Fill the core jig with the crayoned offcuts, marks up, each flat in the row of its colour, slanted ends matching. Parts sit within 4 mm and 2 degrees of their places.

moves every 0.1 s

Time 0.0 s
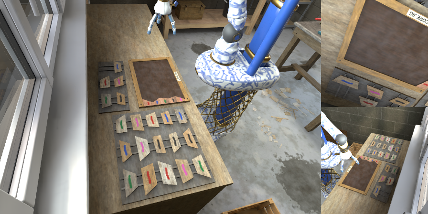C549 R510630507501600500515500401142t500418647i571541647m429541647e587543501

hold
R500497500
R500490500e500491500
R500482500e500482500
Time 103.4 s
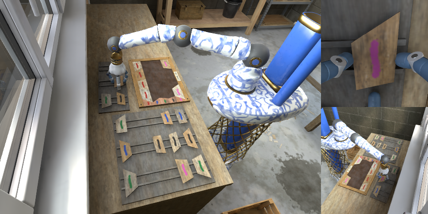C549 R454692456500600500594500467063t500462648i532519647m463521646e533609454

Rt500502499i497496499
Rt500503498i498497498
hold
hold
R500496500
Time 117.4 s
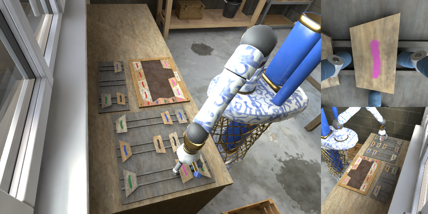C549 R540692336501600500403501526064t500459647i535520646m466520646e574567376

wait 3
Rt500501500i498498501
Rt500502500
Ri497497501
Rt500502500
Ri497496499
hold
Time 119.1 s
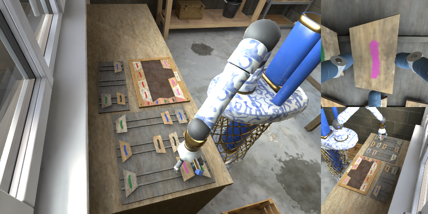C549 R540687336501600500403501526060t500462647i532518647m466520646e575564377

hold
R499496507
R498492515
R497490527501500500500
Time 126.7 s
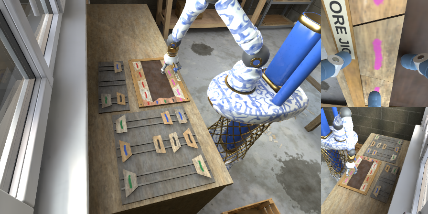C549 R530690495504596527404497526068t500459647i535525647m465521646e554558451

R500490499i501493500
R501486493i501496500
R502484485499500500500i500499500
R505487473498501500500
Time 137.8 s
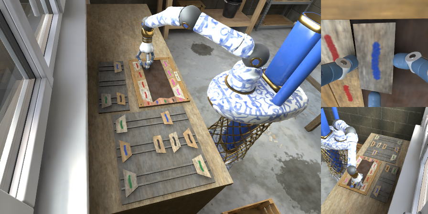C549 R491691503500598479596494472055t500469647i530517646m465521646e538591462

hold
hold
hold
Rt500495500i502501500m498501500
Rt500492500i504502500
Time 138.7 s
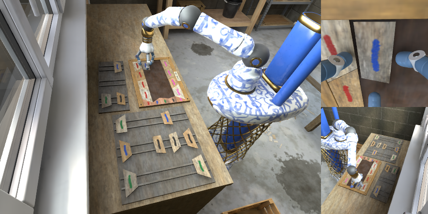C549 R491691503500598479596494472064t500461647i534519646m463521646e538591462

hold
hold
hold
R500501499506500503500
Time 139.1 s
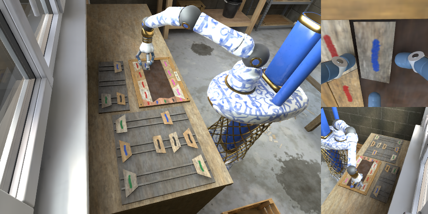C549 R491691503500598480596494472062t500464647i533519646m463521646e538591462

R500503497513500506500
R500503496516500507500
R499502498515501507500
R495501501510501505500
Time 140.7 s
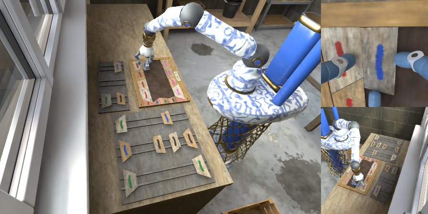C549 R489692504491600502595510471058t500464647i532518646m467520646e537584450

Ri495504498m501500498
Ri500501500m496502499
Ri503499502m493503501
Rm495502502
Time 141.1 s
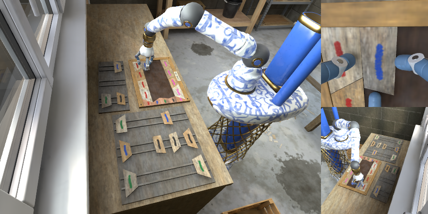C549 R489692504490600502595510471061t500464647i531520646m463522645e537584450

Ri502499501m498500501
hold
R500500500499500500500i501499500m501499501
R499500500498499499500
R498500500i502499500
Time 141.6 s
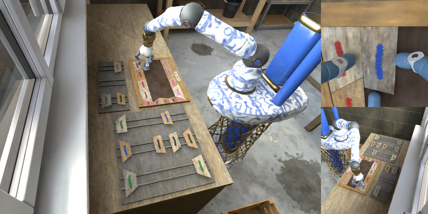C549 R489692504491600501596509472061t500464647i532519646m462521647e537584451

R497501499499500500500
R497501499i502500501
R499500500i500499501m500500499
R502500501i499498501
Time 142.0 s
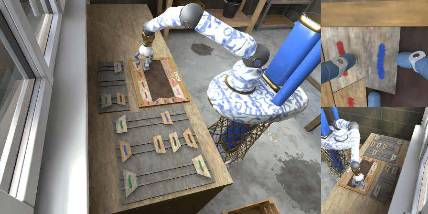C549 R488692504491600500595509471062t500464647i533519647m463521647e537585451

R504500501i498497501
Ri498498500
Ri499500500
Ri500502499
Ri501504499
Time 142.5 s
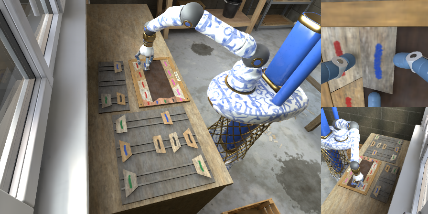C549 R489692504491600500595509471060t500464647i531518647m463521646e538584451

hold
Ri501501500
R501499500i501499500
R501495500
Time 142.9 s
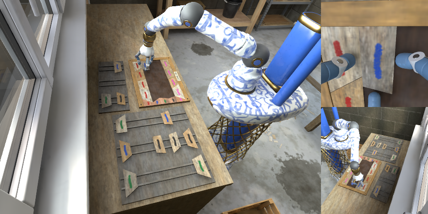C549 R489692504491600500595509471062t500464647i533520646m463521646e538584451

R500490499500499500500
R499486493500496500500
R499483485501491500500
R498484473502484499500
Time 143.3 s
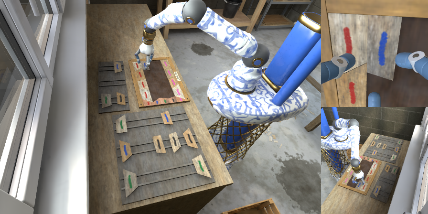C549 R489686500491600500598509480062t500464647i533519646m463521646e539580449

R498487462502477499500
R496493451502470499500
R496497443503466499500
R496499440503464498500
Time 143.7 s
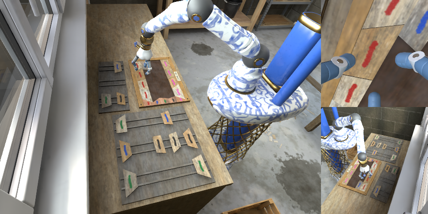C549 R487683479492600500597508524062t500464647i533519646m463521646e541572438

R496499439503463498500
R496500440502463499500
R496500440502464499500
R495500440502464499500
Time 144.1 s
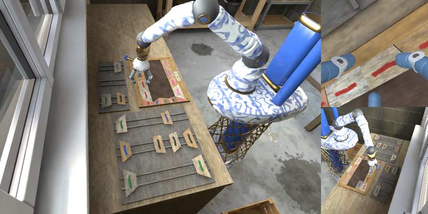C549 R484683454494600500572504570062t500464647i533519646m463521646e543568427

R495499440502464499500
R496500439502464499500
R496500439502464499500
R496500440501463499500
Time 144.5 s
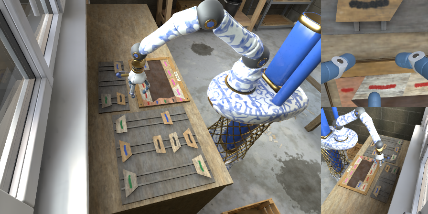C549 R481683429495600501527501596062t500464647i533519646m463521646e545568417

R496500441501464499500
R496500441501464499500
R496499440501464499500
R496499440501464499500
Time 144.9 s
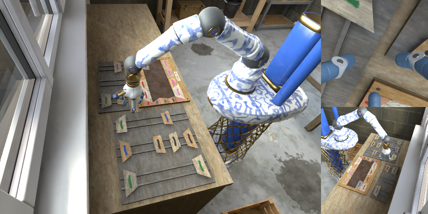C549 R478683405497600500475499597062t500464647i533519646m463521646e546571409

R496500440501464499500
R496500439501464499500
R496500440501464499500
R496502441500464499500
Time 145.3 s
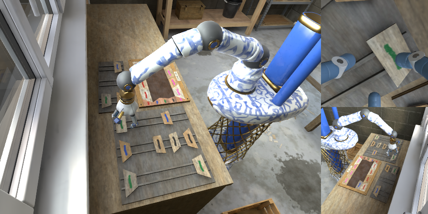C549 R475683380499600501429499571062t500464647i533519646m463521646e544579401

R496505442500464499500
R496508448500468500500
R497509454500473500500
R497507467499481500500
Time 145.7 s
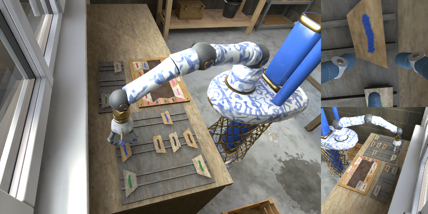C549 R473686359500600501406500534062t500464647i533519646m463521646e542594394

R498505479499487500500
R499502490
R500501496500498500500
hold
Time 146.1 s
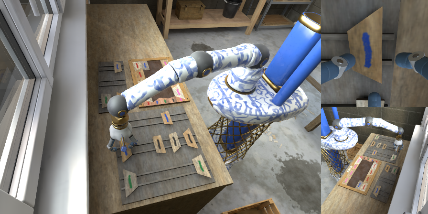C549 R473687355500600500403500526062t500464647i533519646m463521646e542602392

hold
hold
R503502500
R507504500499500499500
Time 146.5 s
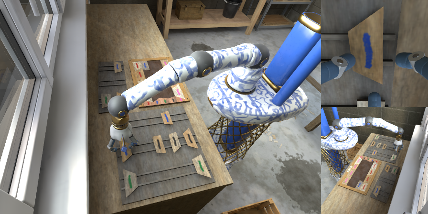C549 R473688355500600500403500526062t500464647i533519646m463521646e542601392

R509505499499499499500
R507506500
R504507500
R501507500
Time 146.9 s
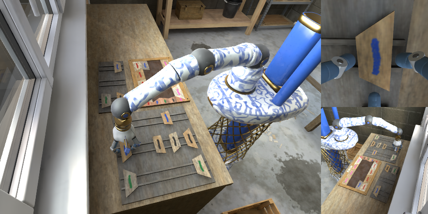C549 R476691355501600499403501525062t500464647i533519646m463521646e542599392

R501506500
R500504500
R500502500
R500501500
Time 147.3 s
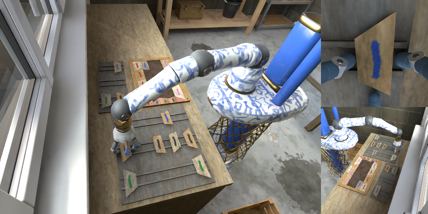C549 R476692355501600499403501525062t500464647i533519646m463521646e542600391

hold
hold
Rt500504500i496498500
hold
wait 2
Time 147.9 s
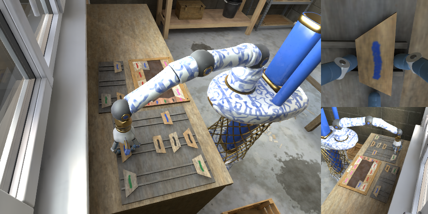C549 R476692355501600499403501525057t500468647i530518646m463521646e542600391

Ri499498500
Rt500501500i498498501
Rt500502500i498497501
hold
Ri497497500
Ri497497499
hold
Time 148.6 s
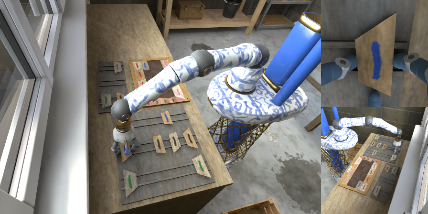C549 R476692355501600499403501525056t500468647i529517648m463521646e542600391

hold
R500497500
R500493500
R500488500
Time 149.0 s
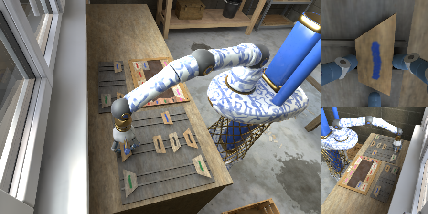C549 R476691355501600499403501525056t500468647i529517647m463521646e542599391

R500485500
R500489500
hold
hold
hold
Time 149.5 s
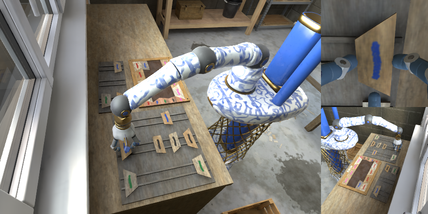C549 R476687355501600499403501525056t500468647i529517647m463521646e543597392

B500497500
B500489500
B500477500
B500465500
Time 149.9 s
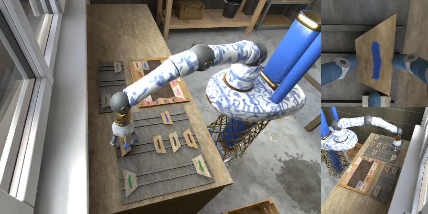C549 R474687360501600500403501525056t500468647i529517647m463521646e542597396

B500455500
B500448500
B500443500
B500440500
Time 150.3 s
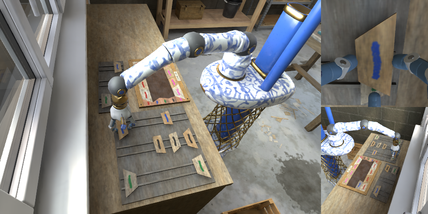C549 R469687382501600499403501525056t500468647i529517647m463521646e537597416

B500440501
B500444501
B500450500
B500459500
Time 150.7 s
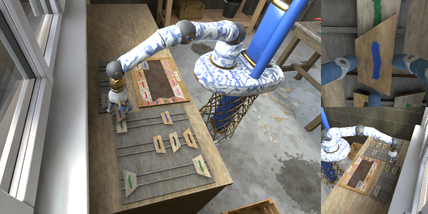C549 R463687404501600499403501525056t500468647i529517647m463521646e531597438

B500469500
B500482500
hold
hold
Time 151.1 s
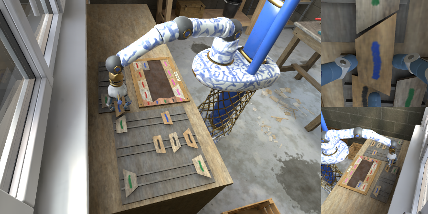C549 R462687410501600499403501525056t500468647i529517647m463521646e528597447

hold
hold
R505496505
R511492509501500501500
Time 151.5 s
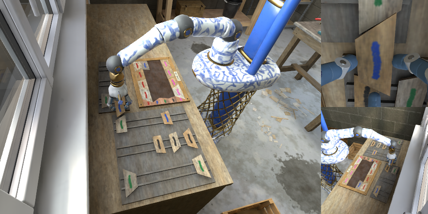C549 R463686411501600499403501525056t500468647i529517647m463521646e529595447

R520489516502500502500
R528490523504500502500
R536493530504500502500
R541497535505501502500
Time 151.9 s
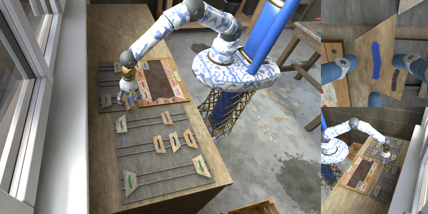C549 R475683420497600504403496525056t500468647i529517647m463521646e536576448

R544499536505501502500
R545500537506500502500
R545501537506500502500
R543503536506501502500
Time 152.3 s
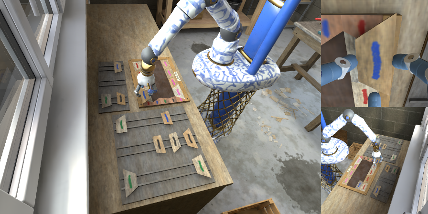C549 R494683435493599511404491526056t500468647i529517647m463521646e547561449

R538506532505501502500
R533509527504500501500
R524508520503500501500
R515505513
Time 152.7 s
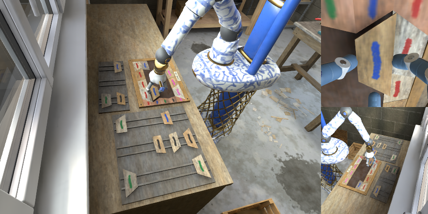C549 R507686444491598516404487526056t500468647i529517647m463521646e554556448

R508503507502500500500
hold
hold
hold
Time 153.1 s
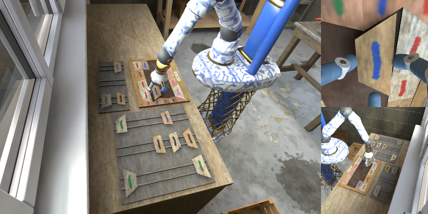C549 R508687446491598517404487525056t500468647i529517647m463521646e554556447

R497503501
R494506501
R494507500500501500500
R497506500
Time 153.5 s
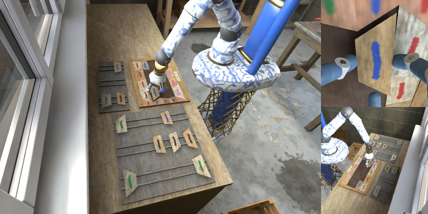C549 R506689446491598517404487526056t500468647i529517647m463521646e553557447

R499505500
R500504500
hold
R500500500
hold
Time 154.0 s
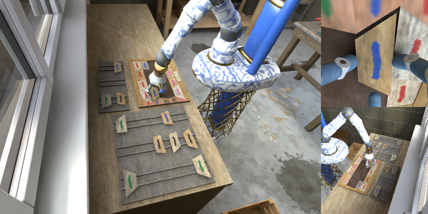C549 R506691446491598517404487526056t500468647i529517647m463521646e552559446

hold
Rt500497500i506503500m503498500
Rt500495500i509505500
Rt500494500i510506500
Rt500499500i502501500
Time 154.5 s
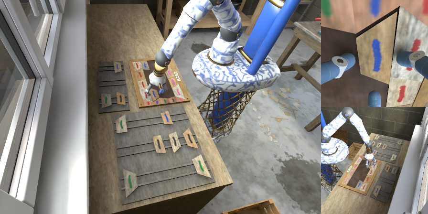C549 R506691446491598517404487526063t500463647i536521647m465520646e552559446

Ri497499500
Rt500503500i495497500
hold
Rt500501499i498499499
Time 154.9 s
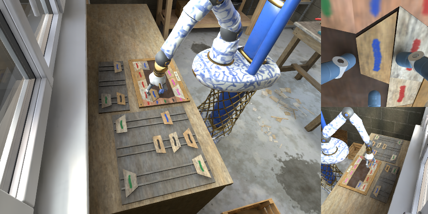C549 R506691446491598517404487526059t500465647i533519647m466520646e552559446

hold
Rt500499500
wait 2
R500502502493499499500
R500503503487499498500
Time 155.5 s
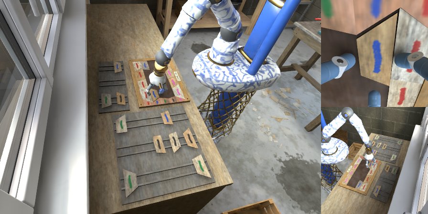C549 R506691446492599512404489526059t500464647i532519647m466520646e550558448

R498503504483500497500
R497502501484500498500
R497501499489499499500
R497501498
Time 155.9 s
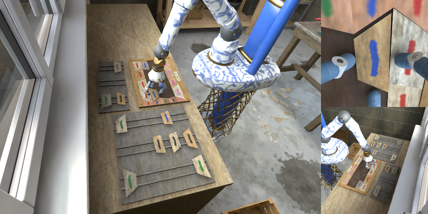C549 R506692446493600494404495527059t500464647i532519647m466520646e543556465

R497501497
R497500497t500501499
R500500496
R503500495
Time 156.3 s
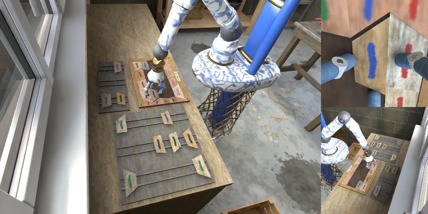C549 R505692444494600493404496527059t500465646i532519647m466520646e542557465

R502500496m500500501
Rt500500501
R498500502t500499501m501501501
R498501504m502502501
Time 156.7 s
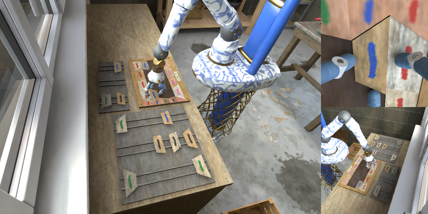C549 R505692444493600493404495527058t500464647i532519647m466519647e542557465

R500500504
R502500503m499503500
R502500501m497503500
Rm494502500
